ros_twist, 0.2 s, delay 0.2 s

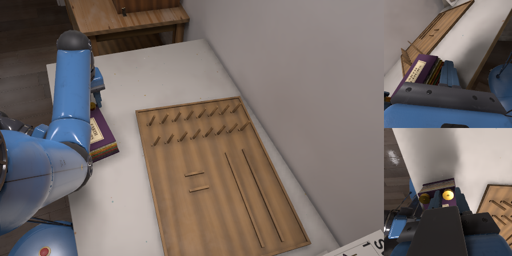R 468 79 77, 1 1 -100, 84 -55 0, 35. L 312 15 38, 23 -91 -35, -75 7 -66, 0. Base. Camera 92 -386 758, 56 19 -81, 46 -88 11

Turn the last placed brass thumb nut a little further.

right_twist: {linear: {x: -0.003, y: -0.002, z: -0.003}, angular: {x: 0.00, y: 0.00, z: 0.00}}
right_gripper: {position: 0.000}
left_twist: {linear: {x: 0.000, y: 0.000, z: 0.000}, angular: {x: 0.00, y: 0.00, z: 0.00}}
left_gripper: {position: 0.000}
cmd_vel: {linear: {x: 0.000, y: 0.000}, angular: {z: 0.00}}
